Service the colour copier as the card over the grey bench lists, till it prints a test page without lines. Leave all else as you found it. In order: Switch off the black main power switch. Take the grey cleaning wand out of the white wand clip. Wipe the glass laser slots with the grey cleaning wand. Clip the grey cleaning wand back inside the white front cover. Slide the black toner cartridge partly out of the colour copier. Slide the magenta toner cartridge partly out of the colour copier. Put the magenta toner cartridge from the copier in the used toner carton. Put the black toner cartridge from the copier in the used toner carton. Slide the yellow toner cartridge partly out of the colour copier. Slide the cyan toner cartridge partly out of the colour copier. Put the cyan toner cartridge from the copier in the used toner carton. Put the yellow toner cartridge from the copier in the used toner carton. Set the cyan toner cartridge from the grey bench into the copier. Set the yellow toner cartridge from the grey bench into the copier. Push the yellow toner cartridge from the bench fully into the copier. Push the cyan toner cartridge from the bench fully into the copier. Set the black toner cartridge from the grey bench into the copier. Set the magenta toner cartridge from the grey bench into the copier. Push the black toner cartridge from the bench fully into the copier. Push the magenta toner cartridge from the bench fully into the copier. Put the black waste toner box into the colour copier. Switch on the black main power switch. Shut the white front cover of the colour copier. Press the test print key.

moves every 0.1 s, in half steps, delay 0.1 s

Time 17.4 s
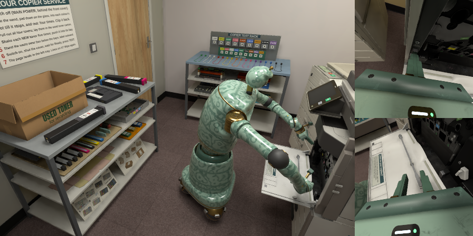C530 R693756495546554571584501445032e621672448 L756753583569566469459500409000e689702665

R509542504501478498500e529556532 L458480519
R503540502e510550520 L450480522
R500526500500498500500e500530510 L455482519
R500508500500500500500e498510503 L470488513
R500500500e498500499 L485494506
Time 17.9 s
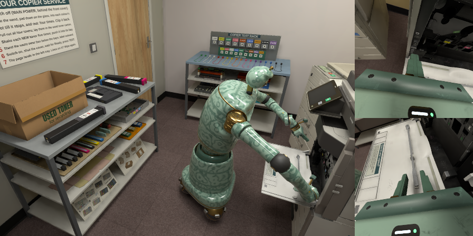C530 R696766496533553578592501460032e627684455 L747748587569565469459499409000e685699672

hold
L497498500
hold
hold
hold
L491504496501492508528
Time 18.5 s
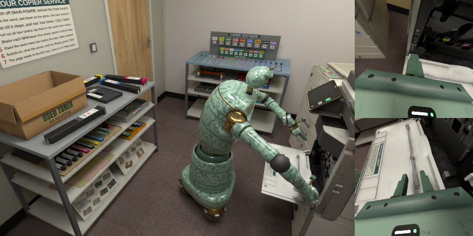C530 R696766496534553578592501460032e627684455 L745747588569565469459499409000e684698673

L480508493502484514500
L472510487503480520500
L468512486503476525500
L466512485502474527500
L466512485502474527500
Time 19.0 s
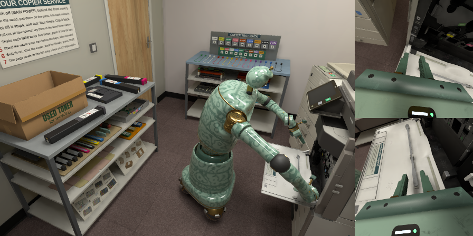C530 R696766496534553578592501460032e627684455 L739750585561577482476496403028e687702667

L465512483504474528500
L465512483505476526500
L464512485503476525500
L464512485502474527500
L465512483502474527500
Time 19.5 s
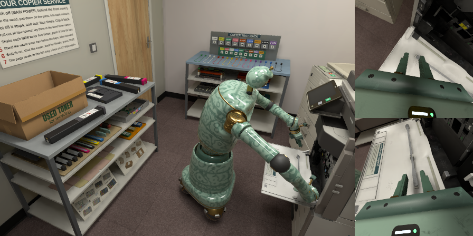C530 R696766496534553578592501460032e627684455 L729754581542591497501496400028e691707655

L469512481502474527500
L475510481498472526500
L481510483495472524500
L489510482490472520500
L495510481488470519500
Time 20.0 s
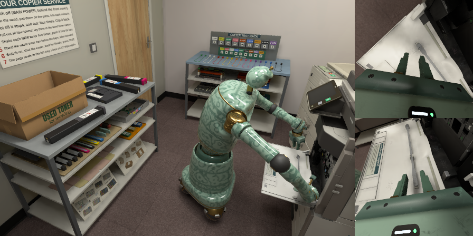C530 R696766496534553578592501460032e627684455 L722757576519598503528498404028e693708645

L499512482487470518500
L502510481485470516500
L502510481485470516500
L500510480487470518500
L500510480487470518500
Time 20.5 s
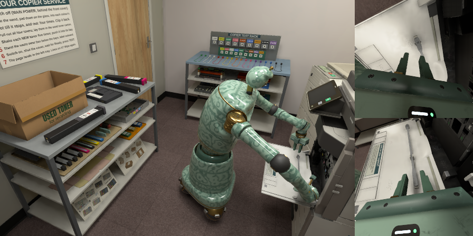C530 R696766496534553578592501460032e627684455 L722760570503600494555493417028e693710641

L503508480485470516500
L503508480485472516500
L503510480485472516500
L500510480485470516500
L502508481488470516500
